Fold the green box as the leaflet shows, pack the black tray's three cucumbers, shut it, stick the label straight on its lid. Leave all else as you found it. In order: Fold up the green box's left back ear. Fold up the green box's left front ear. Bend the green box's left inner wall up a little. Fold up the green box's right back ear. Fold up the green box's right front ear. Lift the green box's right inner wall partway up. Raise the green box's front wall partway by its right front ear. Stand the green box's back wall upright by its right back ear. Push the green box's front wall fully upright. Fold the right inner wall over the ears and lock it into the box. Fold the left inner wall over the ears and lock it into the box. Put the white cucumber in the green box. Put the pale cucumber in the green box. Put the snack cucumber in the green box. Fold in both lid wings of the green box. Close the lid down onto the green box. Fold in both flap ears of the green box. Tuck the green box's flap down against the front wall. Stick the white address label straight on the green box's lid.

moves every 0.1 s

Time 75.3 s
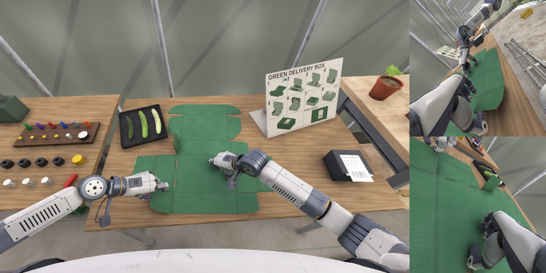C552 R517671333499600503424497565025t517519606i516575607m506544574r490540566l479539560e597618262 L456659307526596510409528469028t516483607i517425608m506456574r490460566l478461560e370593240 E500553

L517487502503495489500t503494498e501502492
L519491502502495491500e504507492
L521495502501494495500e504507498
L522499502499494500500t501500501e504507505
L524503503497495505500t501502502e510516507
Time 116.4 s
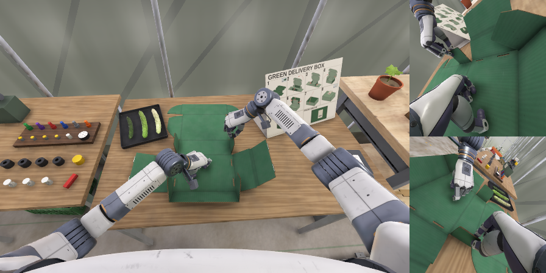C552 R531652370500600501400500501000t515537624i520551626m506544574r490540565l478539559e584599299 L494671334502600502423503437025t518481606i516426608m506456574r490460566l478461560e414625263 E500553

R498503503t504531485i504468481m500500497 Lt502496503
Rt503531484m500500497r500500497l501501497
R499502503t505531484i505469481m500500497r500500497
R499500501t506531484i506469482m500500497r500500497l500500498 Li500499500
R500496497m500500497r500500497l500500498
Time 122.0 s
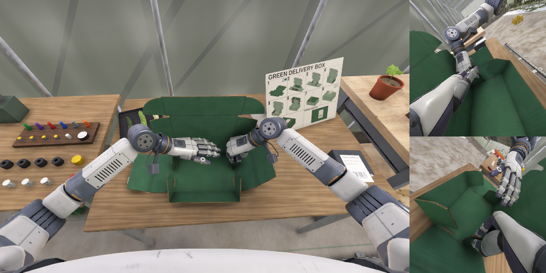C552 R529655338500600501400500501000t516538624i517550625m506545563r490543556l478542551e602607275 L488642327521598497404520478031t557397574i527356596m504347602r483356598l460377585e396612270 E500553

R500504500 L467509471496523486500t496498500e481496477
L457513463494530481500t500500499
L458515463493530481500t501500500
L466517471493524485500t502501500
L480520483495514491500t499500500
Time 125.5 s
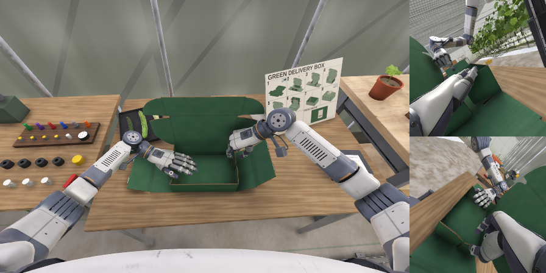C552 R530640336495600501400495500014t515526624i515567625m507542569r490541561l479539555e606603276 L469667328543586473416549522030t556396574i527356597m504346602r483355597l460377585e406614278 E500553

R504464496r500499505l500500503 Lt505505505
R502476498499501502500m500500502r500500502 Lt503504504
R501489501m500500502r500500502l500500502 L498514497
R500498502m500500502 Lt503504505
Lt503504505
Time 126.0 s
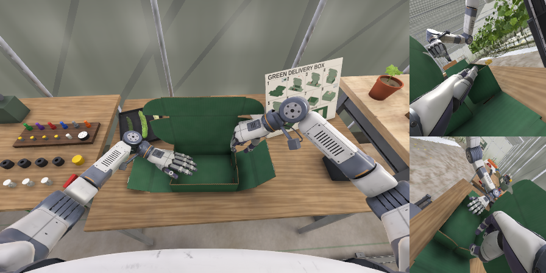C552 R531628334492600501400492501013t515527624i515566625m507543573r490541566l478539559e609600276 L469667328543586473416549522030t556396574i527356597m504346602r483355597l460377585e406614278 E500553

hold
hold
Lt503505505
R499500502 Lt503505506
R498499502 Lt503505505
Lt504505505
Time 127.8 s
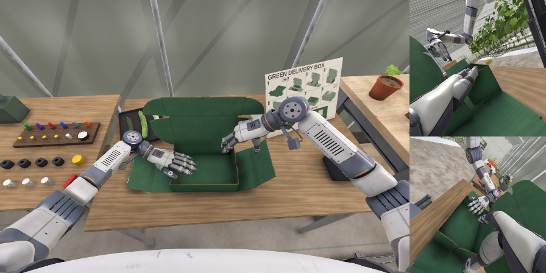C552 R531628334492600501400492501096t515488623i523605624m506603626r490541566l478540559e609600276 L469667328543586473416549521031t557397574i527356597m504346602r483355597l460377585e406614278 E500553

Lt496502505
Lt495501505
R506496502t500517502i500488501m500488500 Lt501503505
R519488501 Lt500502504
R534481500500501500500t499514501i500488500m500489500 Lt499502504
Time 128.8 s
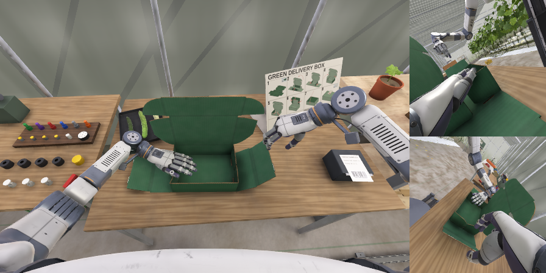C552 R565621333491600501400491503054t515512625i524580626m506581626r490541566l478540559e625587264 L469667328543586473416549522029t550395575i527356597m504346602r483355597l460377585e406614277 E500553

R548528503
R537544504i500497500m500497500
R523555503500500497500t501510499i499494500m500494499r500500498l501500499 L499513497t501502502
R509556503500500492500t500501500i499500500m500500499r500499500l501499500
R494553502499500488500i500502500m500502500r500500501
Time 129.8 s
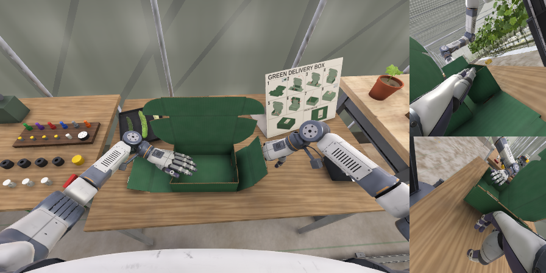C552 R562655333506600500400506503049t515515625i524579626m506579625r490540566l479539560e618598263 L469667328543586474416549522028t549394574i527356597m504346602r483355597l460377585e406614277 E500553

R470479501500500512500 Lt501502502
R475476501500500517500
R476476501501500520500
R477478501501500523500
R478484501500500524500
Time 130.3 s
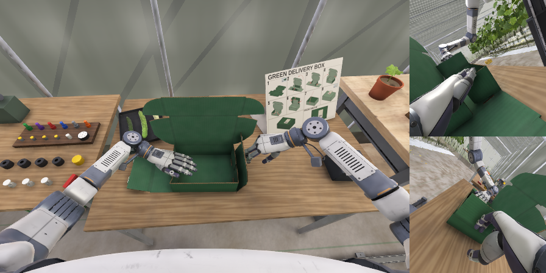C552 R548643333474596502404474503049t515515625i524579626m506578625r490540566l479539560e616602261 L469667328543586474416549522029t549395574i527356597m504346602r483355597l460377585e406614277 E500553

R477491502500500525500 Lt501501503
R476499502500500524500
R476505502500500521500m500502500 Lt501502503
R476510502500500517500m500501500 Lt501502502
R477513502500499511500i500503500e483514500
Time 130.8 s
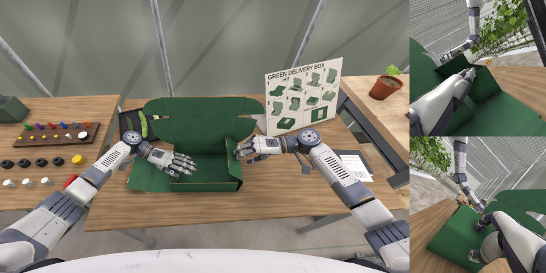C552 R535643333440580503420440503049t515515625i523576625m506580625r490540566l479539560e607612258 L469667328543586474416549522028t550394574i527356597m504346602r483355597l460377585e406614277 E500553

R480515501 Lt501502503
R482517501500500498500i501503500 Lt500502503
R483515503499500488500i501502500
R484511506499500474500m500499500
R486510507499500464500i500499500
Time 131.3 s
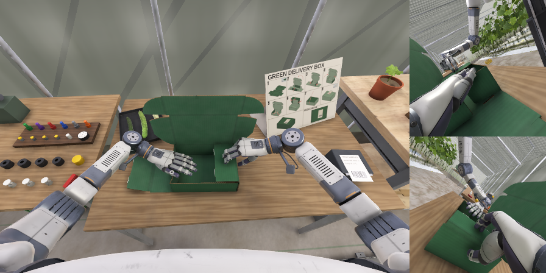C552 R527649334458591501409458502051t515514625i524580625m506580625r490540566l479539560e604612263 L469667328543586474416549522029t549395574i527356597m504346602r483355597l460377585e406614278 E500553

R488513506499500461500 Lt500501502
R492512504499501470500m500499501
R497507503500501484500
hold
hold
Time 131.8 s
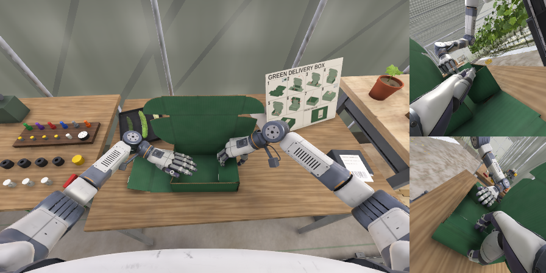C552 R526652334492600501400492503050t515514625i524579625m506580626r490540566l479539560e604607273 L469667328543586474416549522028t549394574i527356597m504346602r483355597l460377585e406614277 E500553

hold
hold
R500503499500500495500t500505500i500495500
R501505497500500491500
R501505498499500491500t500505499i499500500m500499499
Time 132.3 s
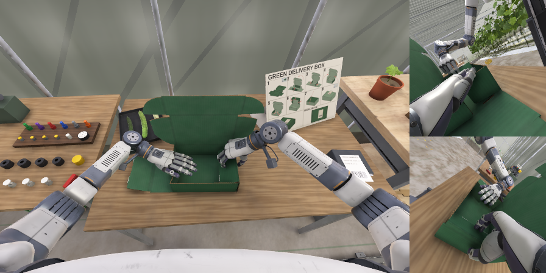C552 R527653333499600501400499503045t515518625i524577625m506579626r490540566l479539560e604607274 L469667328543586474416549522028t549394574i527356597m504346602r483355597l460377585e406614277 E500553

R501505500499500493500t500505500i500501500
R501504501t500504500
Rt500504500
R502503502t500505500m500500501
R502503502
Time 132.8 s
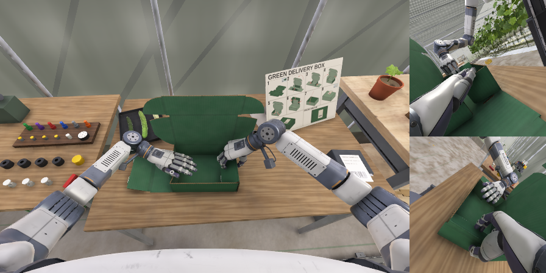C552 R528654333503600501400503503040t515525625i524579625m506580625r490540566l479539560e604606275 L469667328543586474416549522028t549394574i527356597m504346602r483355597l460377585e406614277 E500553

R502503502t500504500
R502503502t500504499i500497500m500497500
R502503502t500506498i499495500m500496499r500500498l500500499
R502502502i499494500m500495499l500500498
R503501502500500501500m500495499r500500498
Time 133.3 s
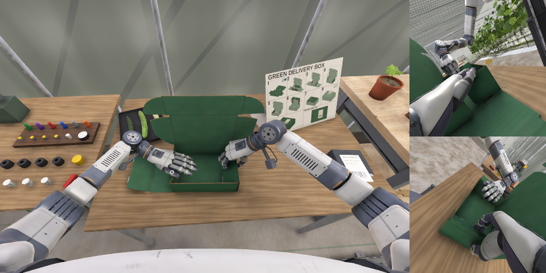C552 R529654333503600501400503503033t515529623i523577626m506577625r490540564l479539558e604606274 L469667328543586474416549522028t549394574i527356597m504346602r483355597l460377585e406614277 E500553

R503501502500500502500i500496499r500500498 Lt499501503
R503501502500500503500i500496499l500500499
R504501502500500504500t500502500
R504502502500500505500t500503500i500498500 Lt502502502
R504502502499500506500
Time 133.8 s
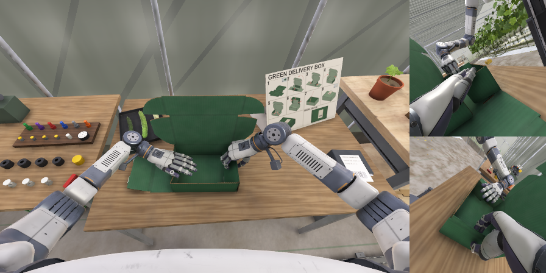C552 R530654333496600501400496503029t515533623i524576625m506576625r490540563l478539557e606606272 L469667328543586474416549522028t550394574i527356597m504346602r483355597l460377585e406614277 E500553

R504501502499500506500t500502500i500497500 Lt503503502
R504501502500500506500m500497500 Lt502502502
Rt500502500 Lt503503502
R501502502i500496499 Lt502502503
Rm500497499
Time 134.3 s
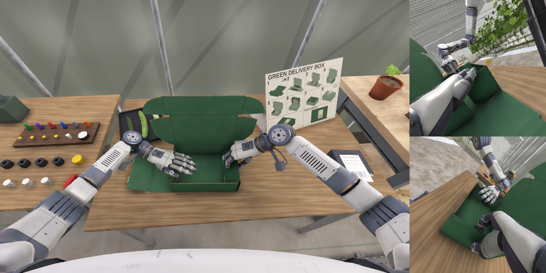C552 R531654333490599501401490503026t516534623i524575625m506575625r490540563l478539557e607607270 L469667328543586474416549522029t551395574i527356597m504346602r483355597l460377585e406614277 E500553

Rt500502499m500496499 Lt501502503
hold
R500504502499500496500
R499508502499500488500 L499512497t501502503
R499508502499500488500m500498500 L499510497t500502503
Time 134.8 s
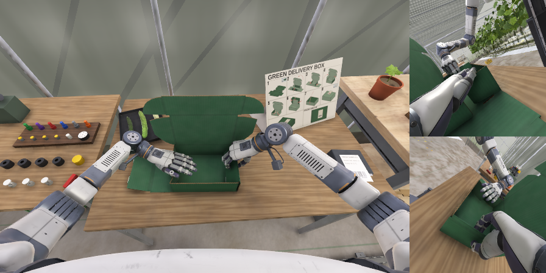C552 R531655333499600501400499503024t516535623i524573625m506573625r490540561l478539557e606606272 L469667328543586474415549522029t550395574i527356597m504346602r483355597l460377585e406614278 E500553

R500505502499500496500 L499509497
R501504502499500504500 L500507498
R502503502499500509500t500502500 L500505498t501501502
R502505502499500509500t500503499i499498500m500498499 L500504498497499501500
R501509501t500505499i499497500r500500501l501501499 L500503499
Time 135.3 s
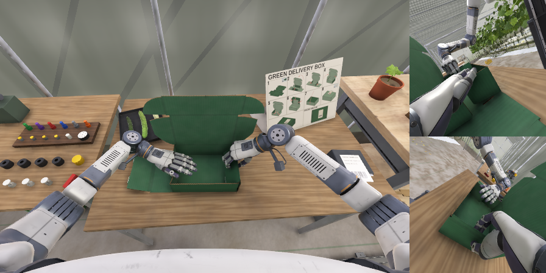C552 R531655333490599502401490503024t516534623i523573625m506573625r490541561l478539557e607607270 L469666328542586472415548521029t551395576i527356597m504346602r483355597l460377585e406614277 E500553

R501512501t500507498m500497499 Lt500501501
R501516501499500499500t500508498i500496500r499500500 Lt498500500
R501519501498501497500i500495499m500496499r500500501l500500499 Lt498499500
R502522501497501495500t501510497r500500501 Lt497499500
R502524501497501495500t501512496i499496499m499496499
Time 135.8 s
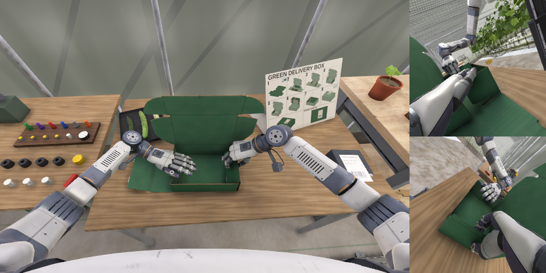C552 R530656334494600504400494503022t516533623i524569624m507570624r490543557l478540555e607607271 L469666328542586472415549520029t550395575i527356597m504346602r483355597l460377585e407614278 E500553

R503526501496500495500t501513496i499496500 Lt499500500
R504526500496500496500t501514496r500498504l500500499 L501504502t499500500
R505526500495501497500t501515495i500496499m500497499r500499504
R505526500t501517495i500496499r500499504 Lt498499500
Rt501518494i500496499
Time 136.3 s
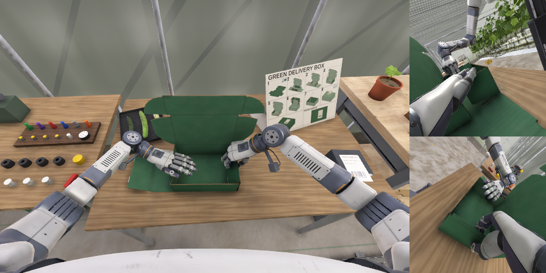C552 R530656335499600506400499502020t516533623i523567624m506567623r490543555l478540554e606607273 L469666328542586472415549520028t550394574i527356597m504346602r483355597l460377585e407614278 E500553

Rt501519493i499496499m500497499r500499504l501501499
Rt501520493i499495499 Lt500501501
Rt501521492m500496499 Lt501501501
Rt501522492i500495499r500499503
Rt501523491i500494498m500496499l500500499 Lt499500501
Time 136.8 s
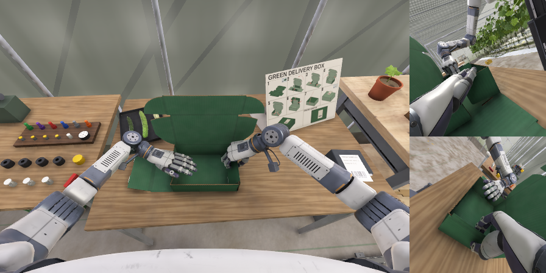C552 R530657335499600506400499502018t516533623i523566624m506566623r490543554l478541553e606607273 L469666328542586472415549520029t552395574i527356597m504346602r483355597l460377585e407614278 E500553

Rt502524491r500500503 Lt499500501
Rt502525490m500496499
R507518499494501503500t502526490i499494499m500496499 Lt500501501
R507509499494501505500t502527489m500495499r500500502l500501499 Lt501501501
R506502500t502525489m500495498
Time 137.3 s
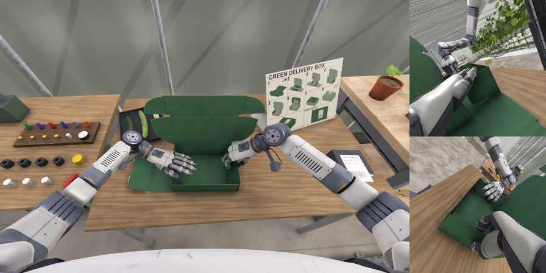C552 R531656334498600504400498501016t516534623i523565624m506565623r490544556l478541552e606606272 L469666327543586472415549520029t553395574i527356597m504346602r483355597l460377585e407614277 E500553

R505497500496502502500t502522491i499495498m500497498 Lt498500501
R504497500497502499500t502517493i500497499m500499499 Lt498500501
R501500500498502496500t501512496i500498499m499500500r500499499
R499504501498501497500t501512497i500494499m499495499 Lt498500501
R500508501t501511497i499493499 Lt499501501
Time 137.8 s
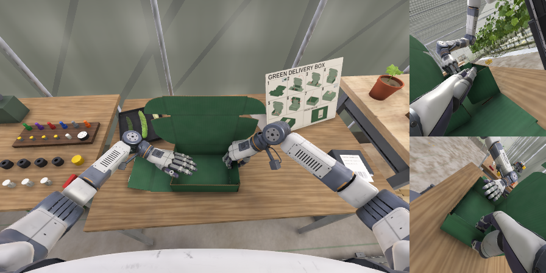C552 R531655333502600501400502503013t516538623i523566624m506566623r490544556l478542551e606606272 L469666327542586472415549520029t552395574i527356597m504346602r483355597l460377585e406614277 E500553

R500512500499500500500
R501516500t501509497i500498500m500498500 Lt499501501
R501521500t500507498i501500500m500501501 Lt500500501
R502526500t500505499i500502501m501503502 Lt501501501
R503527500t499505499i500503500m501504501
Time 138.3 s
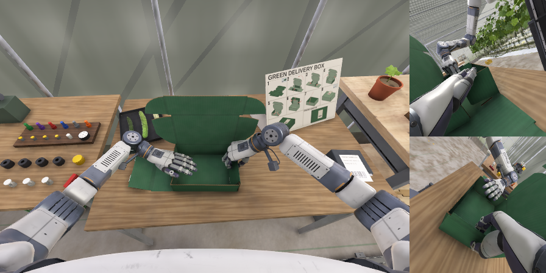C552 R531657335501600504400501503018t516533624i523566625m506566624r490543552l478542551e606606274 L469666328542586471415549520029t551395574i527356597m504346602r483355597l460377585e407614278 E500553

Rt499505499r499500505 Lt499500501
Rt499504499i500502500m500502500r499499507l501499502 Lt501501502
Rt500506498r500499508l501499503
Rt500511497i500498500m500499500l501499502 Lt499501502
Rt501516495i500495499m500496499r500501506l501500500
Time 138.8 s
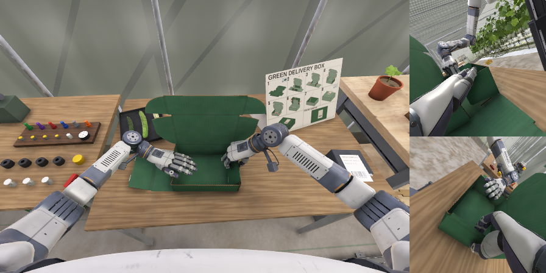C552 R531657335502600506400502503023t516531625i523568625m507569624r490542551l478541554e606607273 L469666328543586471415549520029t552395574i527356597m504346602r483355597l460377585e407614278 E500553

Rt501520493i499493498m500494498l500501498
Rr499501505
R506520498t502524491i499492498m499494498
R505510498494501500500t503533486i499488497m499490497
R505501498494501500500t503534485m499490496
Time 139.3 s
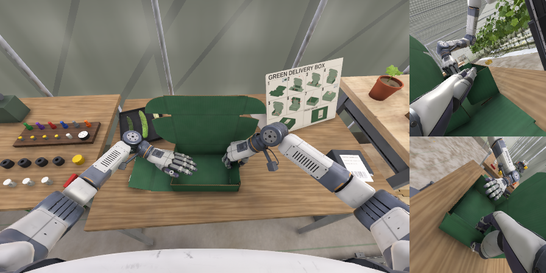C552 R531656334504600504400504502013t515534624i523562623m506562623r490543553l478542552e606606273 L469666327543586471415549520029t552395574i527356597m504346602r483355597l460377585e407614277 E500553

R504498499495501503500t504534485i499490497
R503498500497501507500t504533485i499490497m500492497r500500502l501500499
R502499500498501511500i499489497m500491497
R502500500498501512500t505532485
R501503501498501509500
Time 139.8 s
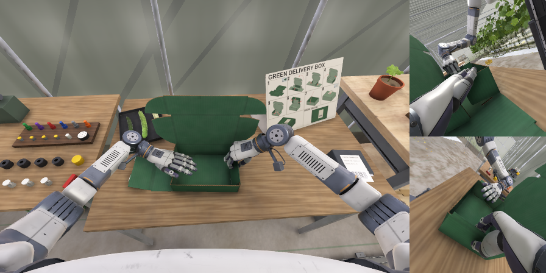C552 R531655333492600502400492502011t514535624i523561624m506561623r490544557l478542551e607606270 L469666327542586471415549520029t552395574i527356597m504346602r483355597l460377585e406614276 E500553

R500507500t505533484
R500512501498501501500m500493496
R500515500498501499500m500494497
R500518500497501498500
R500521500496501497500
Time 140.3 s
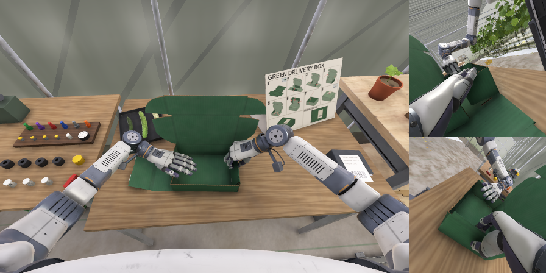C552 R531656334494600504400494502010t515534625i523559624m506559622r490544556l478542551e606607271 L469666328542586471415549520029t551395574i527356597m504346602r483355597l460377585e406614278 E500553

R501524500496501496500
R501526500496502496500 Lt500500501
R502527500
R502526500495501500500i499494497
Lt501501501
